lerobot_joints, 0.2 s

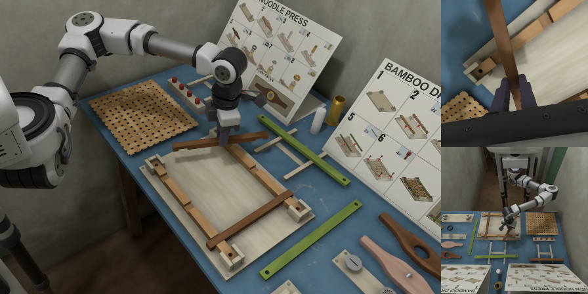R joints -54 100 83 117 79 92 -40, 668 -41 86, 0 1 -100, -40 -92 -1, 17. Torso joints 568. Base. Camera 217 -552 739, 47 53 -71, 79 -61 7
{"j1.pos": -53.7, "j2.pos": 99.6, "j3.pos": 83.2, "j4.pos": 116.8, "j5.pos": 78.7, "j6.pos": 92.0, "j7.pos": -40.3, "grip.pos": 15, "t1.pos": 567.9, "forward.pos": 0.0, "left.pos": 0.0, "turn_left.pos": 0.0}

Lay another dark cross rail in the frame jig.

{"j1.pos": -50.1, "j2.pos": 101.0, "j3.pos": 83.4, "j4.pos": 120.7, "j5.pos": 77.2, "j6.pos": 89.9, "j7.pos": -57.7, "grip.pos": 0, "t1.pos": 567.9, "forward.pos": -0.1, "left.pos": 0.0, "turn_left.pos": 0.0}
